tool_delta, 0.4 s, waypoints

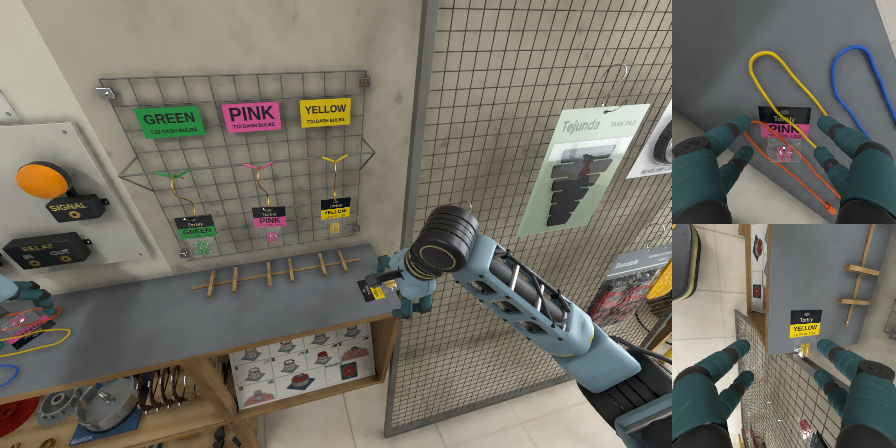R 124 428 340, -10 93 36, -30 -37 88, 66, tips 19 -41 131, 19 41 131, -19 41 131, -19 -41 131. L -641 476 297, -12 99 10, -44 4 -90, 66, tips 18 41 131, 19 -41 131, -19 -41 131, -19 41 131. Base. Head 0 37. Camera 516, 0 61 80, 100 0 0

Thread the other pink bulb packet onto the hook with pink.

R500500500500500500501t500501500i500500500m500500500r500500500 L500499527495517500501t500501500i500499500m500499500r500500500 B500500500
